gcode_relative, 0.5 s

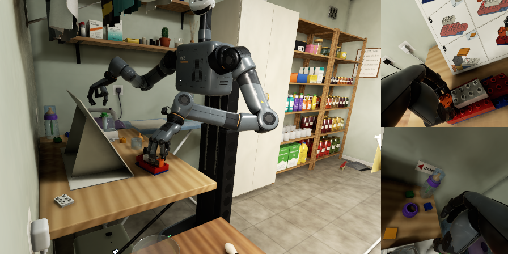R 471 -330 184, 1 0 -100, 71 -71 0, 43, tips 17 17 123, 26 76 125, 6 76 125, -13 40 66. L 449 223 50, 1 -3 -100, -96 -27 0, 27, tips 17 -24 123, 25 -68 125, 6 -68 125, -14 -42 57. Base. Camera 854 854 347, -64 -74 -23, -76 65 5

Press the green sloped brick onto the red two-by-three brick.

T1 G91 G1 X0.0 Y0.0 Z0.0 A0.0 B0.0 C0.0 S43.0
T2 G91 G1 X-0.6 Y0.5 Z35.4 A0.0 B0.0 C0.0 S41.8
T2 M100 (thumb) 0.1 7.8 0.1
T2 M100 (index) 1.2 -6.9 0.0
T2 M100 (middle) 0.0 -7.0 0.1
T2 M100 (ring) -0.2 0.2 4.6
